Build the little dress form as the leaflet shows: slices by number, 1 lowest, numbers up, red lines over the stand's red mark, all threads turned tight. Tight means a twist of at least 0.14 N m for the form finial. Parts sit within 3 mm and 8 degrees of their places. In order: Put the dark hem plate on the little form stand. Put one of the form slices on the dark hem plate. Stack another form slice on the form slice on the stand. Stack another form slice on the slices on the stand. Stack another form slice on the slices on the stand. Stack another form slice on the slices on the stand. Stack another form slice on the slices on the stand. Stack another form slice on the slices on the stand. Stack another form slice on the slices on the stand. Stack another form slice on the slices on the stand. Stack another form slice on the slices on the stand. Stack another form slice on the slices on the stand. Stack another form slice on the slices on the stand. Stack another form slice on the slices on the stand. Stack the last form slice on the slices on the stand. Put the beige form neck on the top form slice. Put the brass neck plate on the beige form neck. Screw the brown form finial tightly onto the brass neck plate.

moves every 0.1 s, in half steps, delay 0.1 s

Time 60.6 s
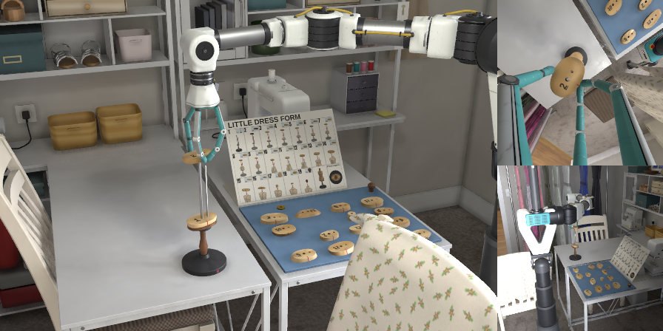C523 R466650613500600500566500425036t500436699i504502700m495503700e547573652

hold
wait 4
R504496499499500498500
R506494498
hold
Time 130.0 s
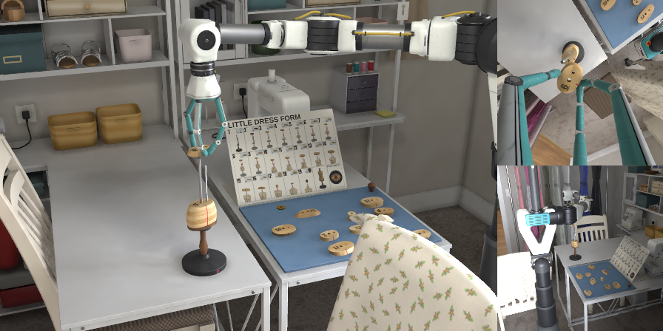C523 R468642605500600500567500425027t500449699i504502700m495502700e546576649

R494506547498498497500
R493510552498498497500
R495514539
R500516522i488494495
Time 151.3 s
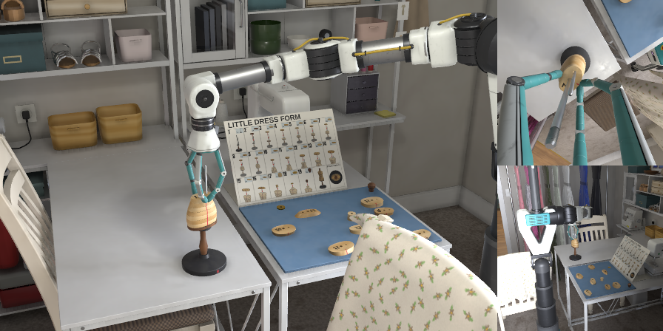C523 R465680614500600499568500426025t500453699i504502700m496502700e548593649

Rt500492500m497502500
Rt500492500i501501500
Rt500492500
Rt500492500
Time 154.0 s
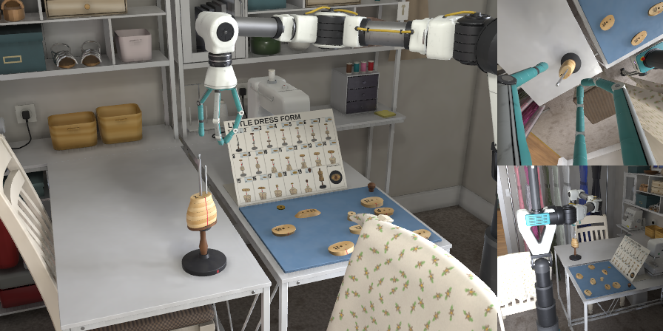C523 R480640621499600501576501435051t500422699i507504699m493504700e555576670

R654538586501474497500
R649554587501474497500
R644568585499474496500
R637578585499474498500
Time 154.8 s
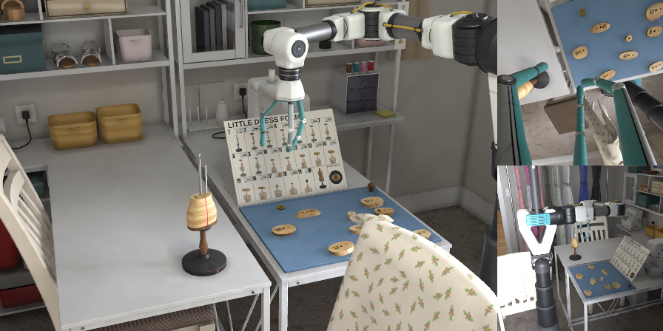C523 R525658649499600501591501459051t500422699i507504699m493504700e593577706

R629588585499474498500
R628586584499474498500
R630586583500474500500e616464527
R632588581500476500500e608462520
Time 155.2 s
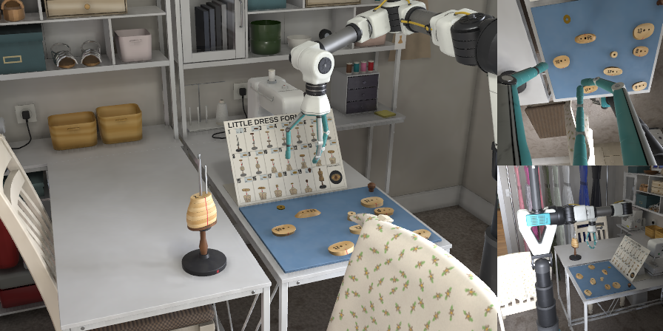C523 R545673663500600500596500472051t500422699i507504699m493504700e613572714

R634588578500476500500e602464515
R638588573500476500500e591466508
R642586565500474500500
R646584560500474500500
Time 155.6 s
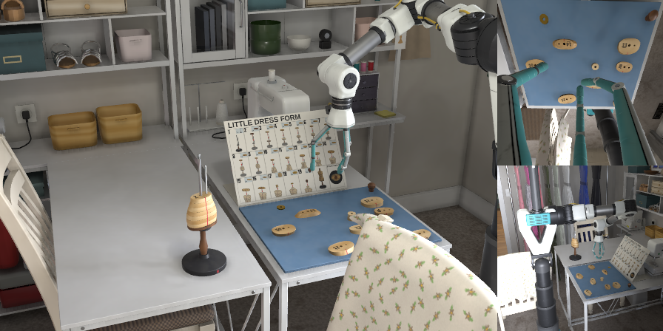C523 R566687676500600501599500486051t500422699i507504700m493504700e629566716

R649580553500474500500e558468498
R652580547500476500500e546476497
R652580542500476500500e534486497
R645582537500476500500e513498498
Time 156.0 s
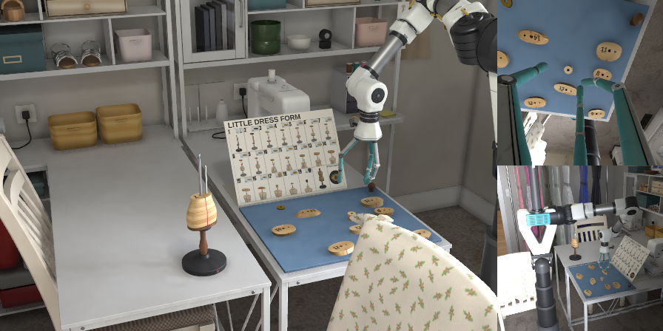C523 R589701686500600501600500500051t500422699i507504700m493504700e640561716

R628586531500476500500e492512503
R598582522500478500500e464526504
R563572512500484500500e443534504
R532552505501490497500e437528503
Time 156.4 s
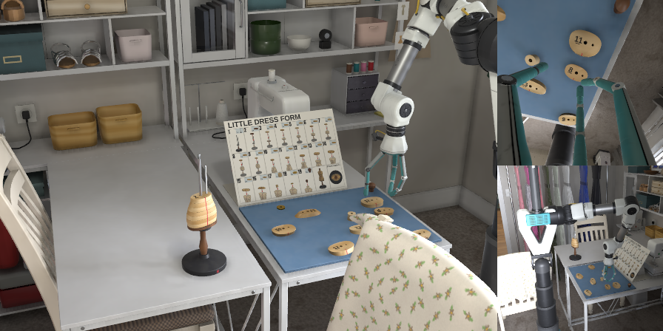C523 R609713691499600500599501511051t500422699i507504700m493504700e641562716

R513528498501494497500e451516501
hold
hold
hold
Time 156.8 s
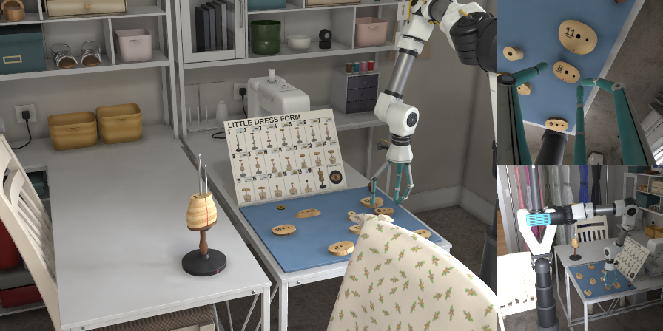C523 R614722693500600500598500518051t500422699i507504700m493504700e634565716

hold
hold
R499500496
R498500494
hold
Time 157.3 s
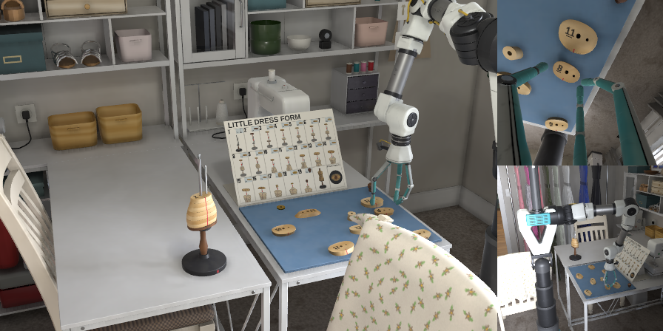C523 R614722693500600500598500518051t500422699i507504700m493504700e634565716

hold
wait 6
R502500496
R502510496
R503522498e461516499
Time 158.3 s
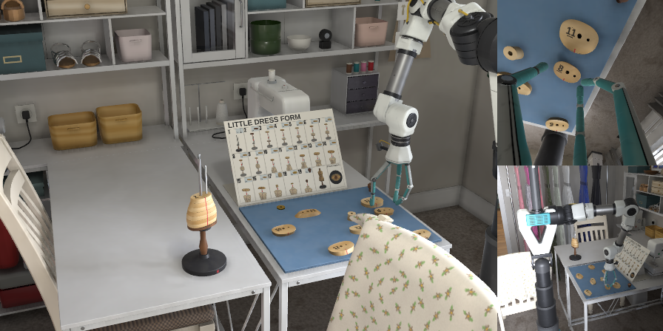C523 R614722692500600500598500518051t500422699i507504700m493504700e634565716

R502534499e443528497
R503540498e430528495
R502534496e439526494
R502526496e451524494
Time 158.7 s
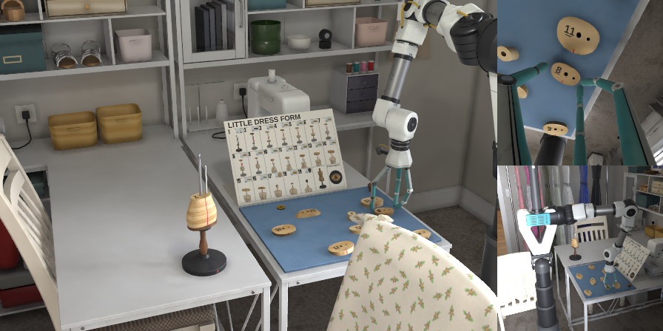C523 R614726692500600500598500518051t500422699i507504700m493504700e628569716

Re466512496
hold
hold
hold
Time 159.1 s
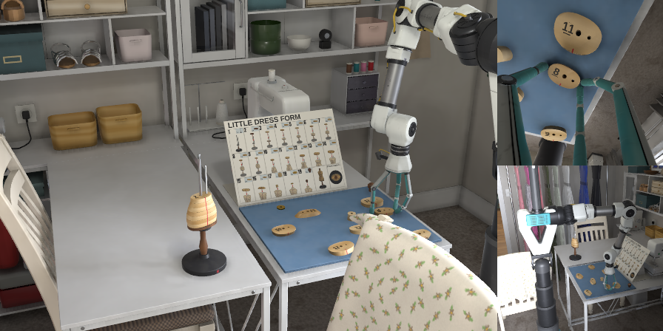C523 R614730692500600500598500518051t500422699i507504700m493504700e622571716

hold
Rt500506500i496498500m505497500
hold
Rt500506500i496498500
Rt500502501i497499499m503499499
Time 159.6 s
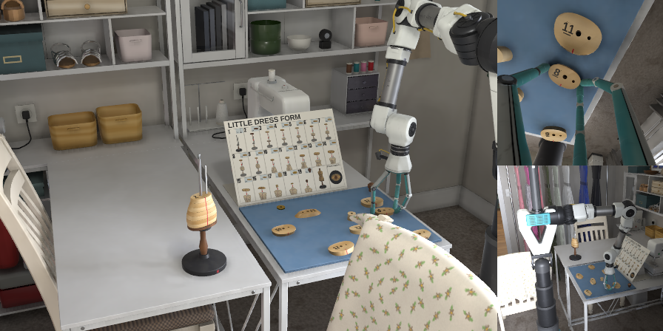C523 R614730692500600500598500518045t500426699i506503700m495503700e622571716

Rt500506501i492496496m508495496
Rt500508501i490495495m510494495
hold
Rt500508501m510495496
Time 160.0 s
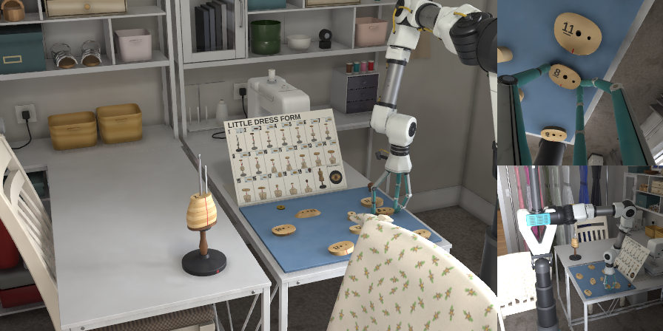C523 R614730692500600500598500518042t500428700i505502699m496502700e622571716

hold
hold
R501482497498498501500e491486497
R499460496i491495496e501468497
R489432490500494500500e515444497
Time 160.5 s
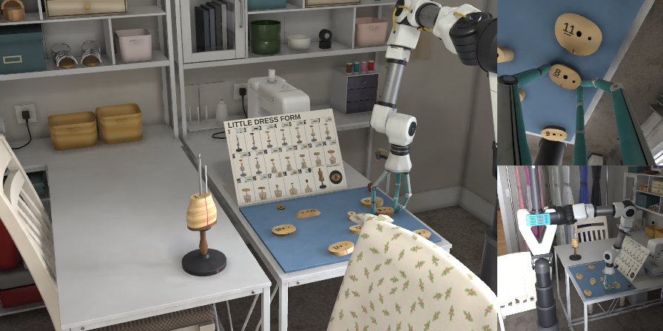C523 R614729693500600500598500518042t500428700i505503699m496502700e622571716

R471410478500492500500e524426496
R437400462501488502500
R405398445500486500500
R381400434500486500500
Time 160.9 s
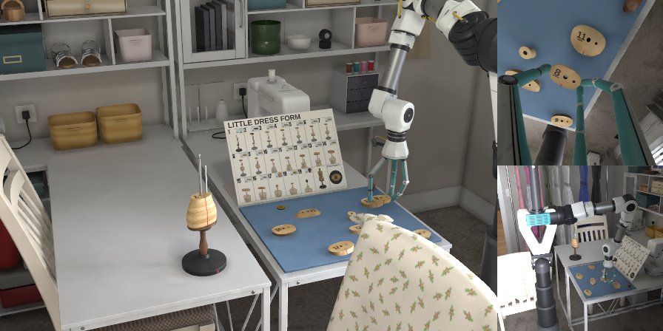C523 R608716690499600500597500523042t500428700i505503699m496502700e626560715

R371400426500486500500
R368400426500484500500
R367400424500484500500e488508500
R367400427500484500500e482522502
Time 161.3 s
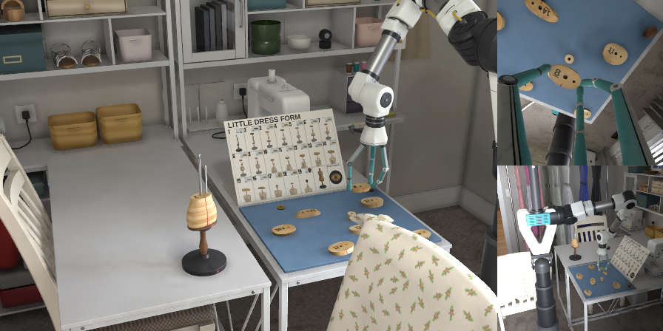C523 R587700679500600501595500531042t500428700i505503699m496502700e627555714

R366400425498486501500
R367398427498486501500
R367398427500486500500
R367400427500484500500
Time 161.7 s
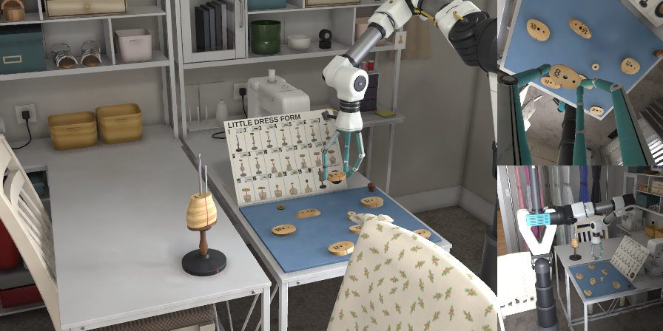C523 R566684667500600500592500538042t500428700i505503699m496502700e623559714

R365400428500484500500
R367400427500484500500
R367398427500486500500
R367400427500486500500
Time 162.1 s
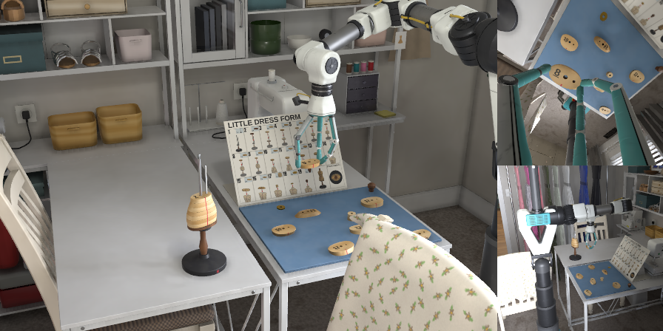C523 R544669656500600500589500546042t500428700i505503699m496502700e610568713

R366400425501486502500
R364406424501484502500e375556433
R362412423501484502500e375544421
R359422422501484502500e370528406
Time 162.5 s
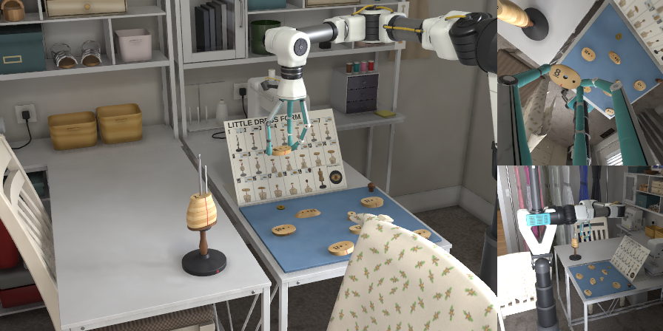C523 R522654645500600500584500553042t500428700i505503699m496502700e591580705

R355434420501484502500
R351450418501484502500
R348462417501484502500
R354478418501486502500
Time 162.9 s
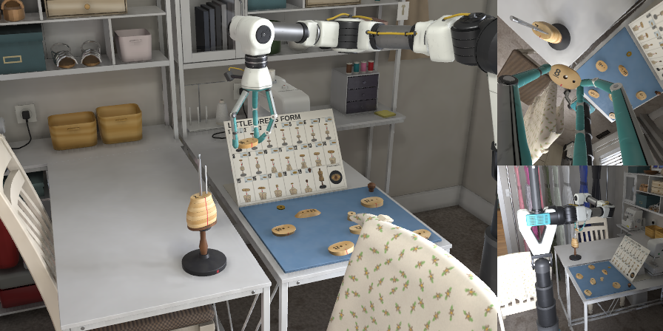C523 R497644632501600499579500561042t500428700i505503699m496502700e570584688

R366490425502488503500
R395496442502490503500
R425498458
R460500478501496504500
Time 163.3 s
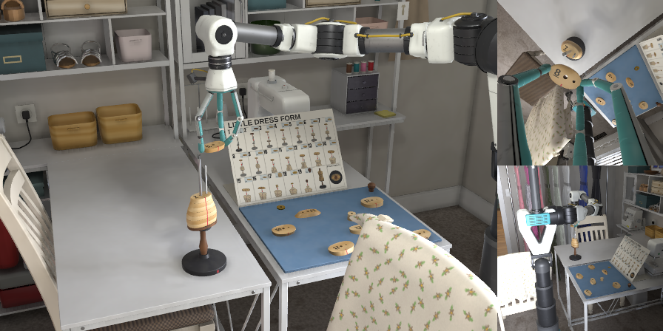C523 R476642621501600500575499566042t500428700i505503699m496502700e554583666

R482498490
hold
hold
hold
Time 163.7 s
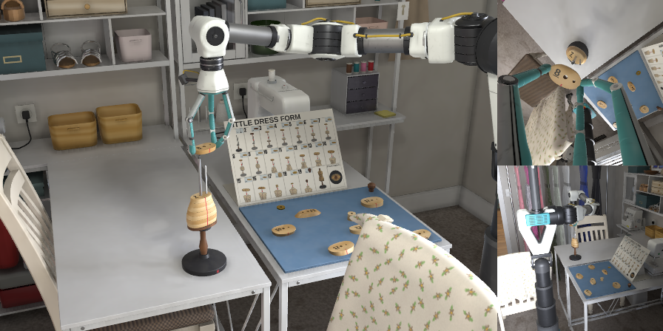C523 R472642619500600500574500567042t500428700i505503699m496502700e551583661

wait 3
R504496499
R506496501
hold
R507496500
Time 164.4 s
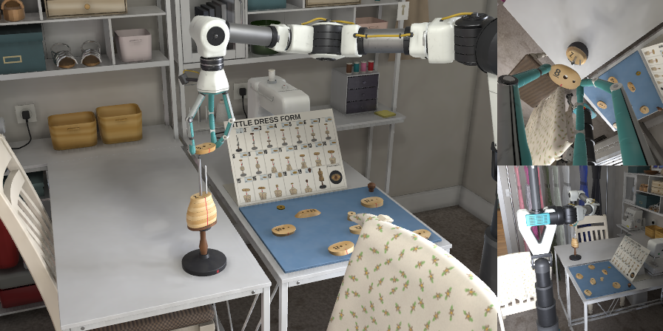C523 R472642619500600500574500567042t500428700i505503699m496502700e551583661

hold
hold
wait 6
R490500511t500508500i489494495m511494495
R476504522t500509501i488494495m512493495
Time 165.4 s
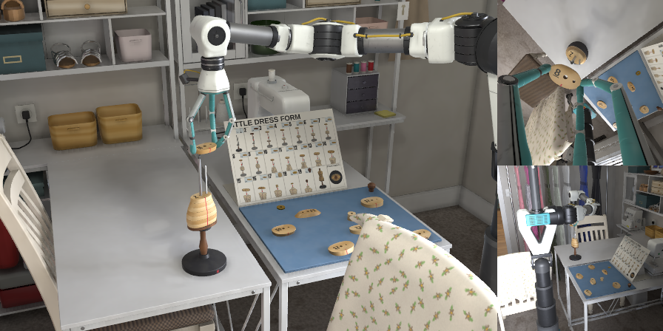C523 R473642619500600500574500567042t500428700i505503699m496502700e551583662

R474512526
R478520521t500509501
R490522511
R498520504i488493495
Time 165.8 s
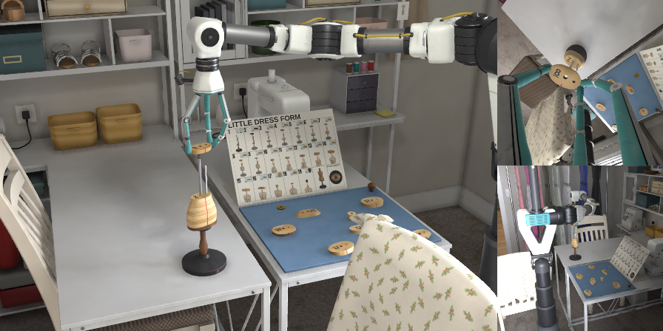C523 R469644623500600500574500567041t500429700i505503699m496502700e550583660

R503518501
R503516501
R502516499
R503516498
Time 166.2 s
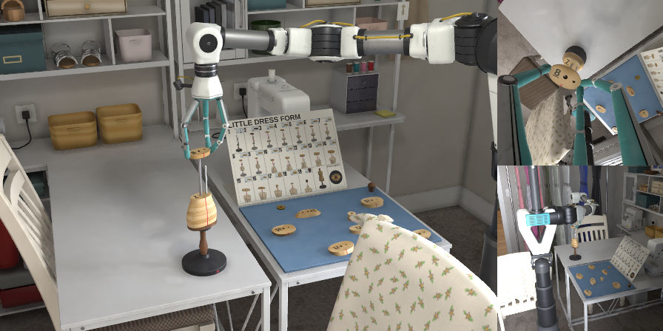C523 R468648624500600500574500567041t500429700i505502699m496502700e550584660

hold
hold
R504500499
hold
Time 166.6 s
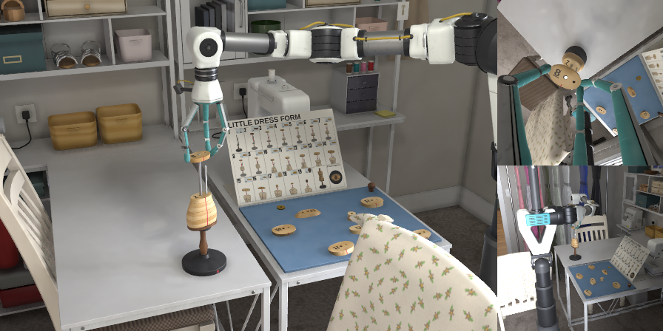C523 R468650624500600500574500567041t500429700i505502699m496502700e550585660

hold
hold
R503514498
R503530498
R503544498
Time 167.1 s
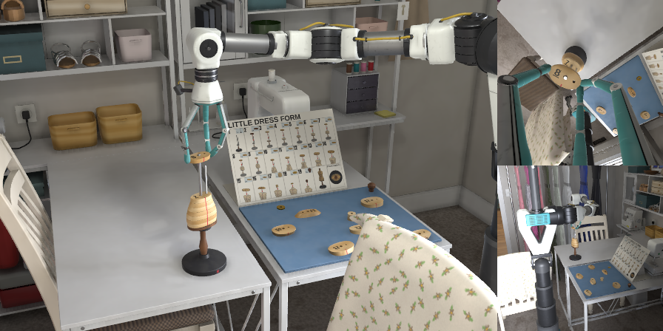C523 R468651624500600500574500567041t500429700i505502699m496502700e551585660

R503548498
R504560499
R503576498
R503590498
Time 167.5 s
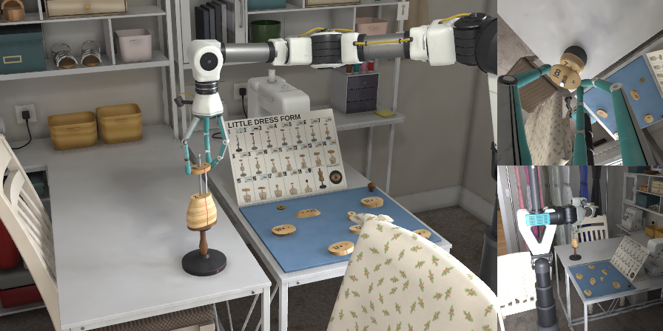C523 R468660624500600500574500567041t500429700i505502699m496502700e551589659

R503592498
R504576499
R504552499
R504528499
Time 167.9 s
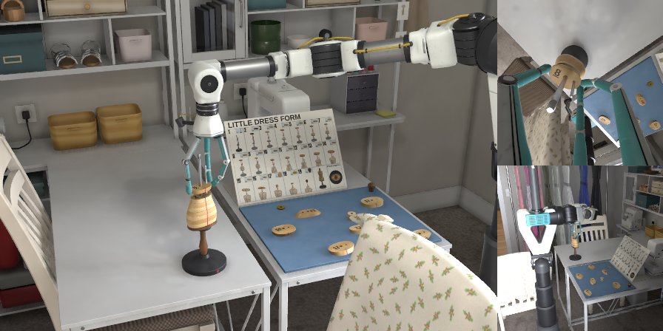C523 R468674624500600500574500567041t500429700i505503699m496502700e551594658

hold
hold
hold
hold
Rt500496500i503502500m497502500
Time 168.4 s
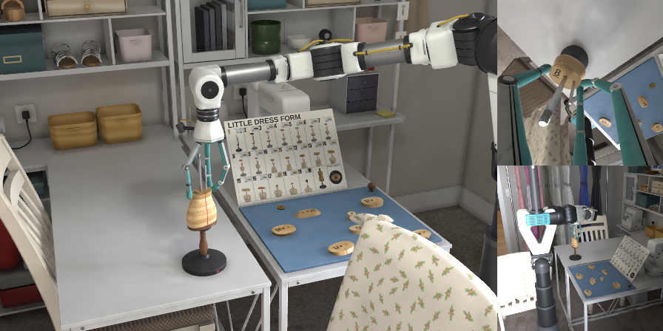C523 R468677624500600500574500567041t500429700i505502699m496502700e552596657

hold
Rt500495500
Rt500496500m498501500
Rt500497500
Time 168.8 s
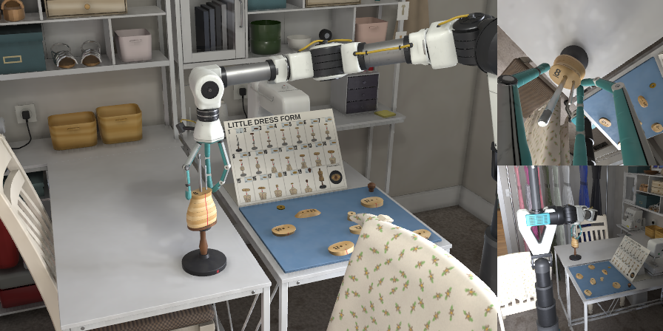C523 R468677624500600500574500567048t500424700i507504699m493504700e552596657

Rt500497500
Rt500497500
Rt500497500
Rt500497500
Rt500497500
Rt500497500
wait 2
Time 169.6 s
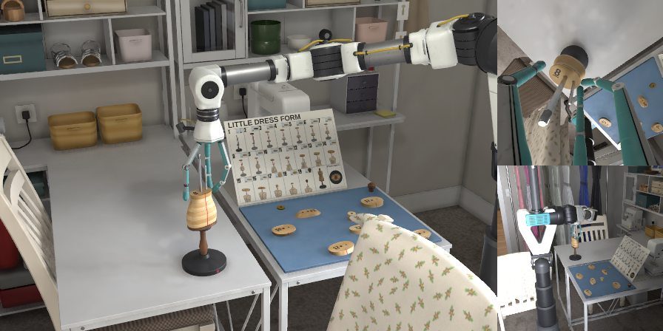C523 R468677624500600500574500567055t500416700i508504699m492505700e552596657

hold
R504484499
R506466501
R506434501
R504408499
R505380497
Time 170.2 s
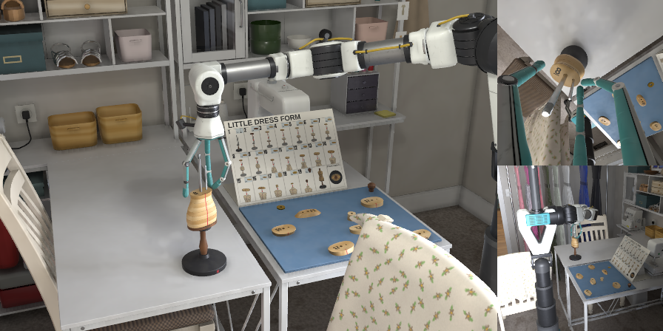C523 R468673624500600500574500567056t500415700i508504699m492505700e552595659

R505364497502500499500
R504364499
R504376499
R504404499
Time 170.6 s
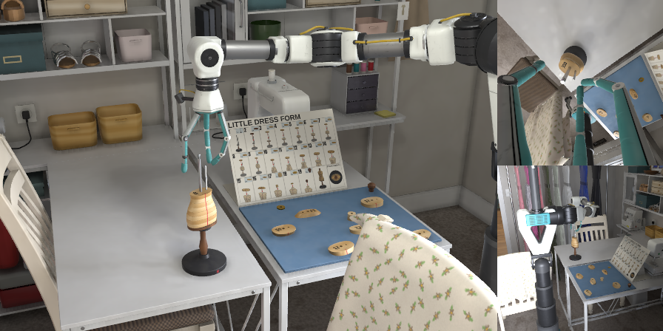C523 R468654624499600500574500567056t500415700i508504699m492505700e551586660

R503430498
R503458498
hold
hold
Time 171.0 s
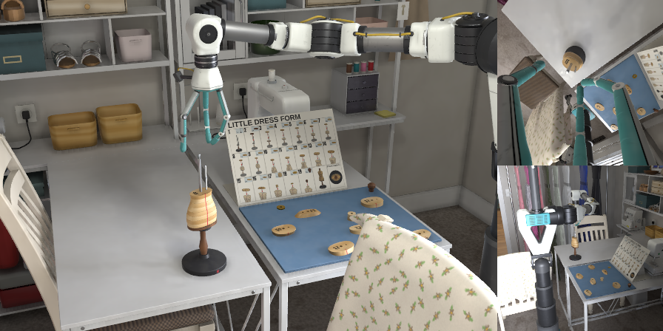C523 R468641624500600500574500567056t500415700i508504699m492505700e550581659

hold
hold
B499502496
B495507485
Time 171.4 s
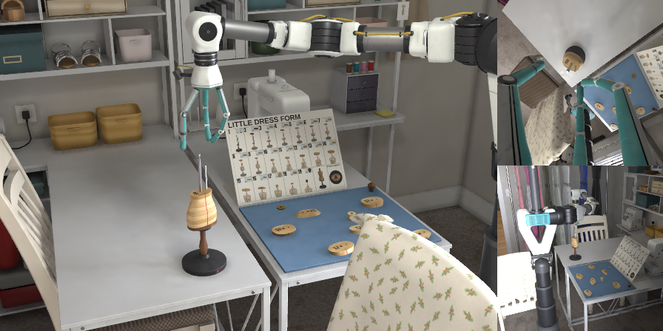C523 R468640624500600500574500567056t500415700i508504699m492505700e550580659

B490515469
B485524453
B482531441
B479535432
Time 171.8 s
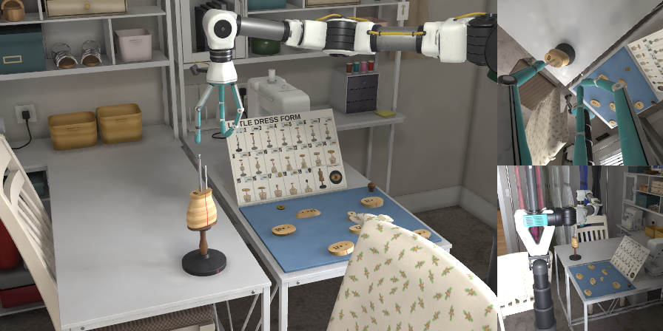C523 R477641636500600500579500561056t500415700i508504699m492505700e562580664

B478536428
B479535429
B480532435
B483527444
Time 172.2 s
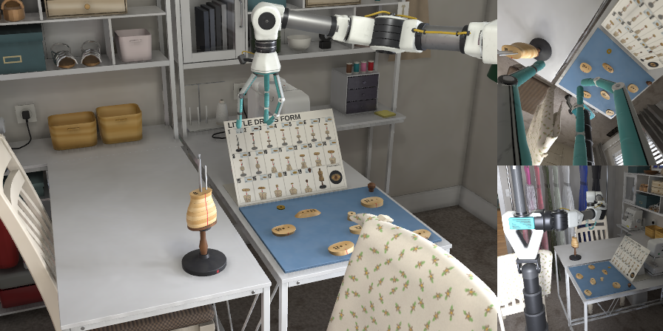C523 R511640661500600500591500541056t500415700i508504699m492505700e595580670

B487520457
B492512473
B498504489
B510495499
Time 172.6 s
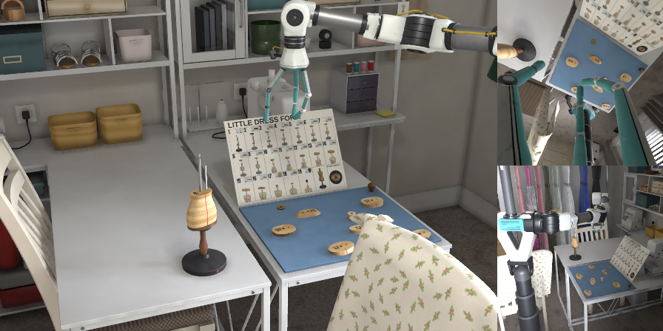C523 R528640671500600500595500531056t500415700i508504699m492505700e616580671

B524488501
B532484501
B529485500
B518491500
